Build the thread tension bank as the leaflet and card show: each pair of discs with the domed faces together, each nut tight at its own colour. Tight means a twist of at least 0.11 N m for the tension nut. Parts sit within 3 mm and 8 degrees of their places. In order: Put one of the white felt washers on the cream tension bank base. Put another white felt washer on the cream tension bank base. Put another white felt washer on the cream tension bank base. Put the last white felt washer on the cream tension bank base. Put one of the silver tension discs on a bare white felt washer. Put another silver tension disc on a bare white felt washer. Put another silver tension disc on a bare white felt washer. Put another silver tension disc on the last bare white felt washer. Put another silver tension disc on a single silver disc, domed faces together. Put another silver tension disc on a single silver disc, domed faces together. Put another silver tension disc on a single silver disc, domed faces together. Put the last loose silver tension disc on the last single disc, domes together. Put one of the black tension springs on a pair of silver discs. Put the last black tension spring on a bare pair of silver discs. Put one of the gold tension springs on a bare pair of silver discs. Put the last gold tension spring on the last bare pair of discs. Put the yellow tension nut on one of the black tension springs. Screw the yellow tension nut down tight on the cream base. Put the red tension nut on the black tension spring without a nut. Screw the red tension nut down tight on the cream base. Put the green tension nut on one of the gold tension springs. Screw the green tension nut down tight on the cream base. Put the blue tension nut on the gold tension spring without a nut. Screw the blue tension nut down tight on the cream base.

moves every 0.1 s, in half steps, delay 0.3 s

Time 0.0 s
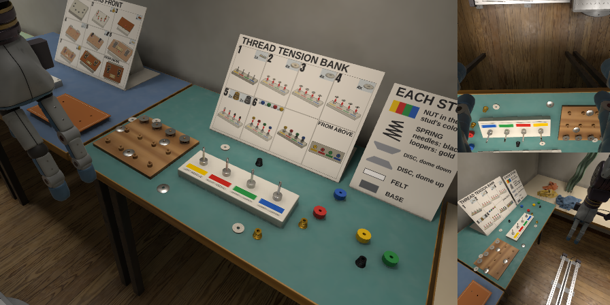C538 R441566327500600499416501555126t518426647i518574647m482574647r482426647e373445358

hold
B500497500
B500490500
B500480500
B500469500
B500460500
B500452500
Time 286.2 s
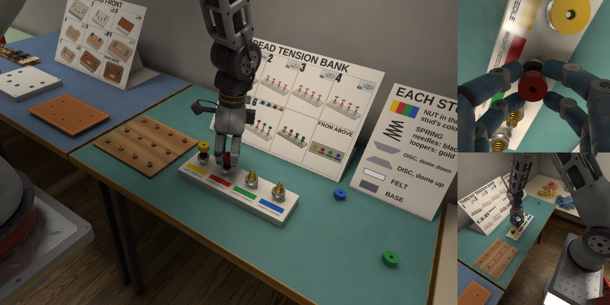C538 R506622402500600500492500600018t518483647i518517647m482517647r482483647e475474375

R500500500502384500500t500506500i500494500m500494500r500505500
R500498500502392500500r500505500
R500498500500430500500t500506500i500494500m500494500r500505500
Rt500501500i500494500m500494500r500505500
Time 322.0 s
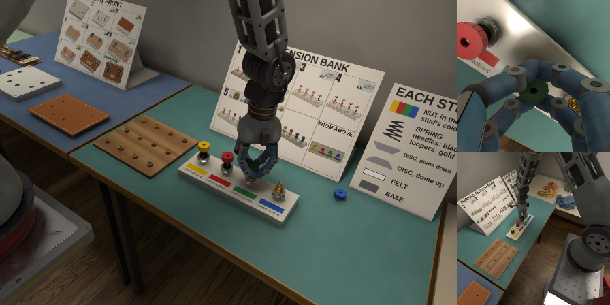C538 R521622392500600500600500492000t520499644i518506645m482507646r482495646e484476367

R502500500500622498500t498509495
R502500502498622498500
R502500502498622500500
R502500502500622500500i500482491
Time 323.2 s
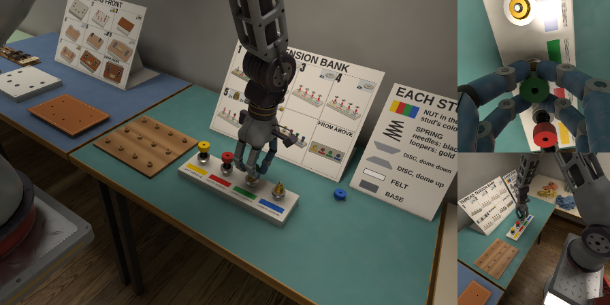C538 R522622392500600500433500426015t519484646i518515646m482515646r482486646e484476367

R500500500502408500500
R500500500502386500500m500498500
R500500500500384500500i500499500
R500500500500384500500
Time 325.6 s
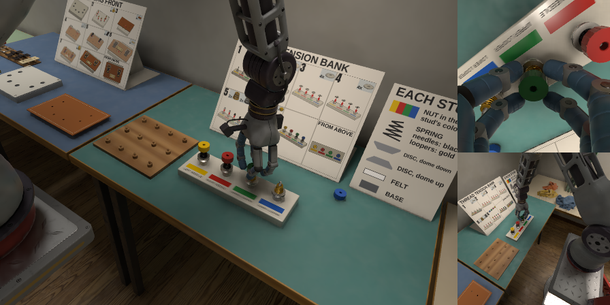C538 R522622392500600500441500581019t518483647i518517647m482517647r482482646e484476367

R500500500500474500500t500505500i500495500m500495500r500505500
Rt500505500i500499500m500495500r500505500
R500500500500500500500t500500499m500495500r500505500
Rt500499499m500494499r500505500
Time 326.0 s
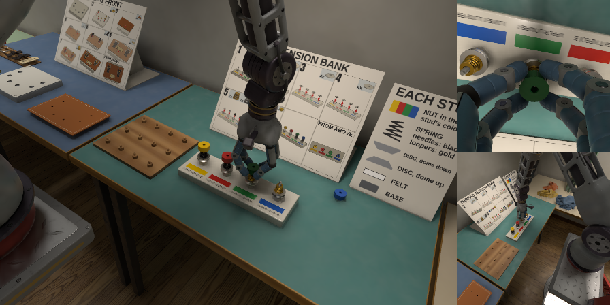C538 R522622392500600500405500531008t518488647i518513647m482512647r482488647e484476367

R500500500500508500500t500502499i500498499m500496499r500503500
R500500500500548500500t500509497i500490496m500490495r500509496
R500502500500592500500t500514495i500483493m500484492r500515492
R500502500500614500500t500514494i500482492m500482491r500516491
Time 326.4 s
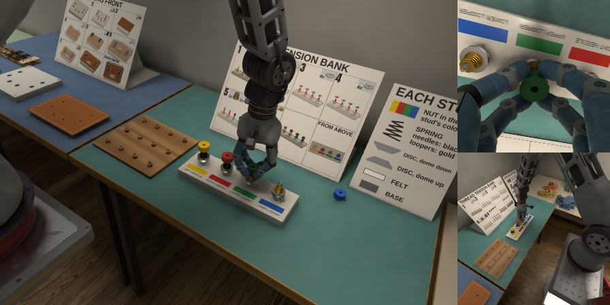C538 R522622392500600500405500531008t518488647i518512647m482509647r482492647e484476367

R500500500500618500500t500513494i500481491m500481490r500518490
R500500500498620500500t499513493i500480490m500479489r500520489
R500500500498620500500t499514493i500479489m500478488r500521488
R500500500500620500500
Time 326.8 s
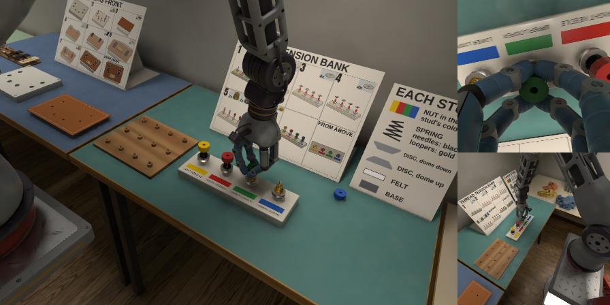C538 R521622392500600500443500582000t519494646i518508646m482506646r482494646e484476367

R500500500500620500500
R500500500500618500500
R500500500500618500500
R500500500500620500500
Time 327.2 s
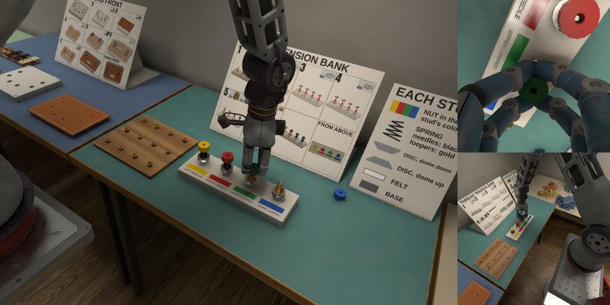C538 R521622392500600500536500593000t520495645i518507645m482506646r482494646e484476367

R500500500498620500500
R500500500498618500500
R500500500500618500500
R500498502500620500500
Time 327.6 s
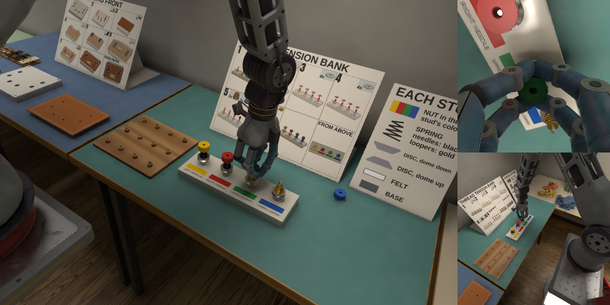C538 R522622392500600500594500533000t520495645i518507645m482506646r482494646e484476367

R500498502500618500500
R500500502500608500500
R500498502500594500500r500520489
R500498502498576500500
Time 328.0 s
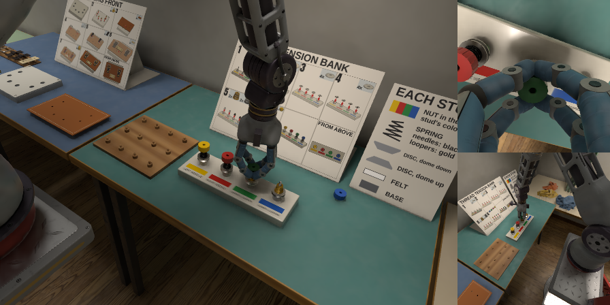C538 R522622392500600500591500459000t520495645i518506645m482506646r482495645e484476367

R500498502498560500500
R500498502500536500500
hold
hold
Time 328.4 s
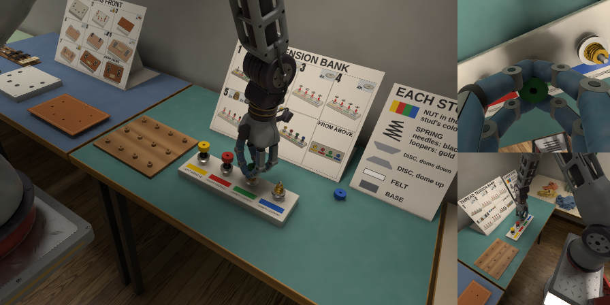C538 R521622392500600500550500413000t519495645i518506645m482507646r482496645e484476367

R502498502500522500500
R502498502500540500500
R502498502500532500500
R502498502500514500500
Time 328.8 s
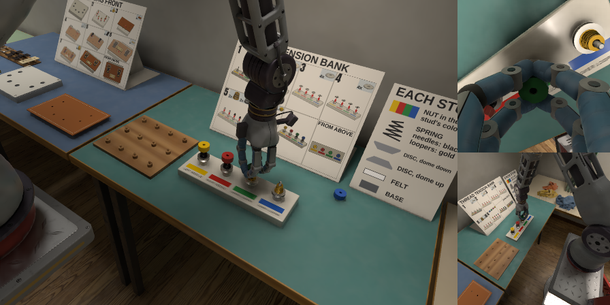C538 R521622392500600500536500407000t519494646i518505645m482507646r482497645e484476367

hold
hold
R502498502500486500500
R502498502500470500500t499508496i500490494m500484492r500509494
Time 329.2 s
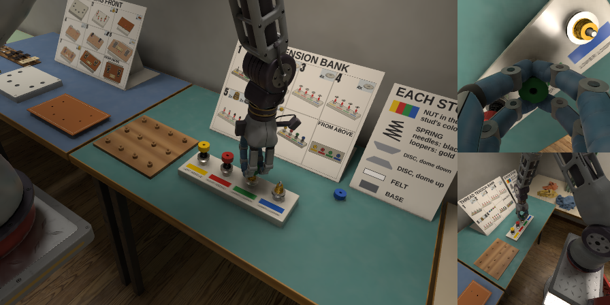C538 R521622392500600500523500403000t519494646i518505645m482508646r482498645e484476367

R502498502500466500500t499495499i500504499m500500497r500494499
R502498502500472500500t499487501i500513501m500511500r500485501
R502498502500482500500t499485502i500515502m500513501r500483502
Rt499486502i500514502m500511502r500482503
